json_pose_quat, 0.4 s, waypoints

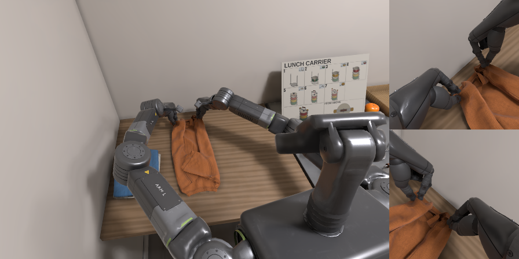R 740 39 55, 13 19 -97, 98 12 15, 0, tips 15 43 124, 24 46 124, 4 51 126, -10 43 56, -22 42 51. L 750 165 55, 8 -18 -98, -89 42 -15, 0, tips 16 -36 125, 24 -50 126, 8 -50 125, -10 -43 56, -22 -41 51. Base. Camera -56 278 764, 70 -18 -69, -29 -96 -4
{"right": {"position": [0.740, 0.039, 0.055], "rotation": [0.016, -0.653, -0.749, -0.115], "gripper": 0.000, "thumb": [0.015, 0.043, 0.124], "index": [0.024, 0.046, 0.124], "middle": [0.004, 0.051, 0.126], "ring": [-0.010, 0.043, 0.056], "little": [-0.022, 0.042, 0.051]}, "left": {"position": [0.750, 0.165, 0.055], "rotation": [0.014, 0.528, -0.844, 0.097], "gripper": 0.000, "thumb": [0.016, -0.036, 0.125], "index": [0.024, -0.050, 0.126], "middle": [0.008, -0.050, 0.125], "ring": [-0.010, -0.043, 0.056], "little": [-0.022, -0.041, 0.051]}, "base": [0.000, 0.000, 0.000]}

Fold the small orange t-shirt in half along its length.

{"right": {"position": [0.739, 0.039, 0.057], "rotation": [0.011, -0.653, -0.747, -0.121], "thumb": [0.017, 0.064, 0.116], "index": [0.021, 0.038, 0.121], "middle": [0.005, 0.039, 0.120]}, "left": {"position": [0.749, 0.166, 0.059], "rotation": [0.009, 0.528, -0.842, 0.105], "thumb": [0.018, -0.060, 0.116], "index": [0.021, -0.040, 0.122], "middle": [0.005, -0.041, 0.120], "ring": [-0.010, -0.042, 0.056], "little": [-0.021, -0.041, 0.051]}}
